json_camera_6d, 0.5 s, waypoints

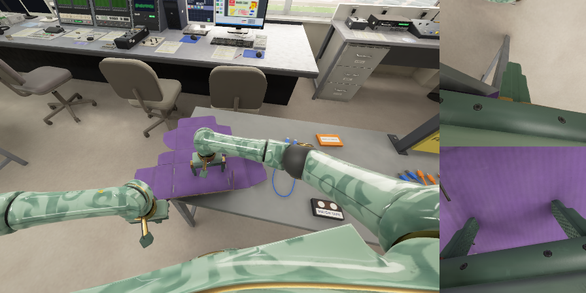R -48 107 687, 0 61 79, -99 12 -9, 110. L -215 256 548, 0 61 79, -99 10 -8, 0. Base. Head -11 53. Camera 626, 0 -61 -79
{"right": {"position": [-0.048, 0.107, 0.687], "rotation": [0.153, 0.783, -0.603, -0.988, 0.122, -0.093], "gripper": 0.110}, "left": {"position": [-0.215, 0.256, 0.548], "rotation": [0.128, 0.785, -0.606, -0.992, 0.099, -0.082], "gripper": 0.000}, "base": [0.000, 0.000, 0.000], "head": [-0.200, 0.920]}

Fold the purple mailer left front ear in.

{"right": {"position": [-0.047, 0.114, 0.695], "rotation": [0.152, 0.781, -0.606, -0.988, 0.122, -0.092], "gripper": 0.110}, "left": {"position": [-0.239, 0.209, 0.603], "rotation": [0.129, 0.784, -0.607, -0.992, 0.099, -0.082], "gripper": 0.000}, "base": [0.000, 0.000, 0.000], "head": [-0.200, 0.920]}
